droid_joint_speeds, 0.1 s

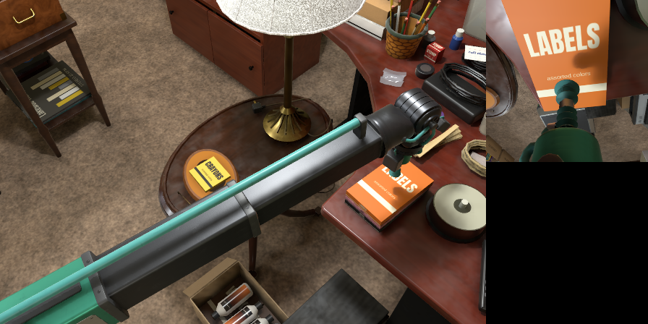R joints 13 96 236 236 0 -96 -13, 971 -218 858, 0 0 -100, 0 -100 0, 40. Torso joints 456. Camera 380 -457 1675, 37 48 -80, 74 -67 -6

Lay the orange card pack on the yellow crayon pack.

[0.00, -0.07, -0.001, -0.001, 0.00, 0.07, 0.00, 0.00, -0.001]
